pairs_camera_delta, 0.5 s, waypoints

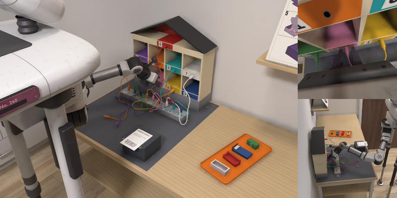R 36 -81 1593, 45 33 83, 77 33 -55, 26. Base. Camera 865, -2 -85 -53

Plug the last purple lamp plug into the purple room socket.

position x=-49 y=-24 z=-74 rotation rx=-0.5 ry=+26.3 rz=+18.3 | base forward=+0 left=+0 turn_left=+0.0
